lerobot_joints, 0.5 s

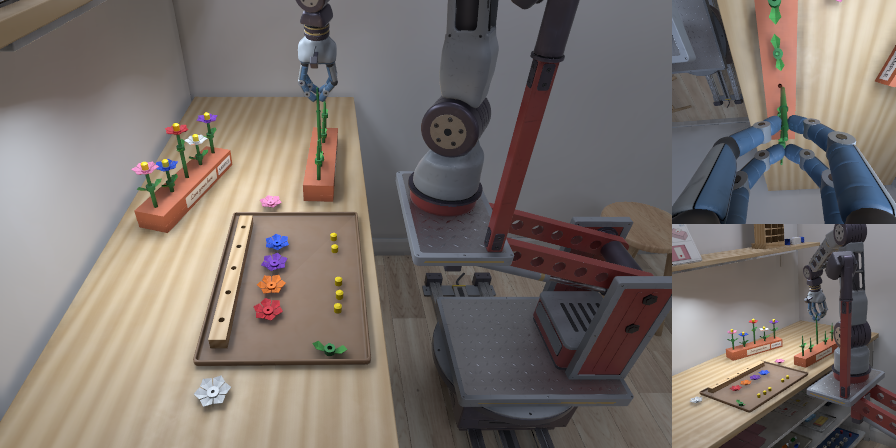R joints 29 -1 129 -12 49 -18, 606 -215 218, -1 -17 -98, 100 -5 0, 4, tips 18 -9 147, 18 11 147, -18 7 146, -18 -7 146. Torso joints 358. Base. Camera 576 927 658, -1 -80 -60, -100 1 1
{"j1.pos": 29.0, "j2.pos": -1.3, "j3.pos": 128.7, "j4.pos": -12.1, "j5.pos": 48.9, "j6.pos": -18.4, "grip.pos": 3, "thumb_x.pos": 18.4, "thumb_y.pos": -9.0, "thumb_z.pos": 146.8, "index_x.pos": 18.4, "index_y.pos": 11.3, "index_z.pos": 147.1, "middle_x.pos": -18.4, "middle_y.pos": 7.2, "middle_z.pos": 145.7, "ring_x.pos": -18.4, "ring_y.pos": -6.8, "ring_z.pos": 145.9, "t1.pos": 357.5, "forward.pos": 0.0, "left.pos": 0.0, "turn_left.pos": 0.0}

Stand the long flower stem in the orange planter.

{"j1.pos": 29.9, "j2.pos": -2.0, "j3.pos": 131.6, "j4.pos": -12.0, "j5.pos": 45.6, "j6.pos": -18.9, "grip.pos": 0, "thumb_x.pos": 18.4, "thumb_y.pos": -5.3, "thumb_z.pos": 145.4, "index_x.pos": 18.4, "index_y.pos": 5.8, "index_z.pos": 145.3, "middle_x.pos": -18.4, "middle_y.pos": 5.7, "middle_z.pos": 145.0, "ring_x.pos": -18.4, "ring_y.pos": -5.5, "ring_z.pos": 145.1, "t1.pos": 357.5, "forward.pos": 0.0, "left.pos": 0.1, "turn_left.pos": 0.0}
